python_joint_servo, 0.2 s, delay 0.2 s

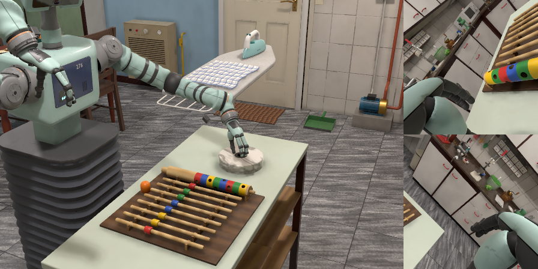R joints 7 117 27 102 136 -91 53, 403 -390 1311, 0 0 -100, 100 0 0, 81, tips 13 -10 103, 18 89 104, 3 90 105. L joints 37 47 -30 83 81 -51 -4, 587 239 915, 20 -13 -97, -78 58 -24, 54, tips 13 -6 105, 18 -73 105, 4 -73 106. Torso joints 306. Base. Camera 1142 -1078 1657, -42 80 -42, 89 46 -2
right.servo_j([0.129, 2.050, 0.468, 1.788, 2.382, -1.596, 0.930])
right.gripper.move(0.081)
right.move_thumb(0.013, -0.010, 0.103)
right.move_index(0.018, 0.089, 0.104)
right.move_middle(0.003, 0.090, 0.105)
left.servo_j([0.643, 0.816, -0.521, 1.449, 1.414, -0.888, -0.062])
left.gripper.move(0.054)
left.move_thumb(0.013, -0.006, 0.105)
left.move_index(0.018, -0.073, 0.105)
left.move_middle(0.004, -0.073, 0.106)
torso.move(0.306)
base.move(0.000, 0.000, 0.000)

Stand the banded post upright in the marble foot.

left.servo_j([0.749, 0.779, -0.595, 1.415, 1.650, -1.071, -0.245])
left.gripper.move(0.049)
left.move_thumb(0.013, -0.007, 0.105)
left.move_index(0.018, -0.071, 0.106)
left.move_middle(0.004, -0.071, 0.106)
base.move(0.000, 0.000, -0.001)
